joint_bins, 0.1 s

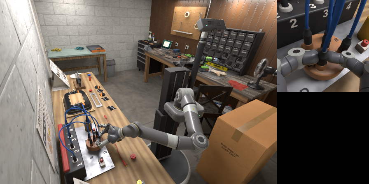R joints 16 108 -92 110 107 41 65, 93 -699 98, -42 -79 -45, -89 45 4, 9, tips 0 -18 156, 30 94 177, 0 15 158, -30 97 176. Torso joints 791. Base. Camera 818 -739 867, -80 35 -49, 37 93 5

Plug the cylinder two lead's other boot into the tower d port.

127 126 127 130 126 129 126 0 128 122 131 128 128 128 128 138 134 128 128 128 128 128 128 128
